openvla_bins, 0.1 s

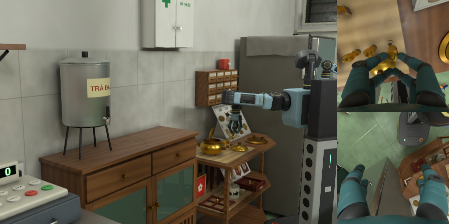R 1088 -108 2503, 0 99 16, -93 6 -36, 112, tips 19 -66 131, 19 66 131, -19 66 131, -19 -66 131. L 475 139 2542, 0 99 17, 78 -10 61, 18, tips 19 16 131, 19 -18 131, -19 -6 127, -19 5 127. Base. Camera 676, 0 -99 -17

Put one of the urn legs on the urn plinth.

128 128 128 128 128 128 255 128 128 128 128 128 128 128 128 128 128 128 128 142 120 134 128 128 128 8 128 127 127 128 129 128 128 129 127 128 127 128 128 128 128
